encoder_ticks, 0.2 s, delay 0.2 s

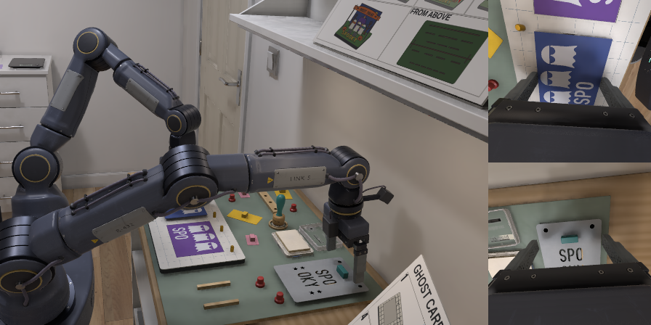R joints 2 58 2 32 -22 82 0, 692 -276 56, 14 0 -99, -1 -100 0, 110. L joints -3 28 28 105 -34 65 -43, 411 87 41, 0 0 -100, -100 1 0, 107. Torso joints 422. Base. Camera 185 -1009 626, 31 87 -39, 95 -31 7
2069,2708,2074,2408,1797,2981,2045,110,2019,2367,2370,3239,1665,2791,1562,107,422,0,0,2048

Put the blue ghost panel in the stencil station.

2069,2708,2074,2407,1797,2981,2045,110,2019,2372,2367,3243,1661,2782,1565,97,422,0,0,2048
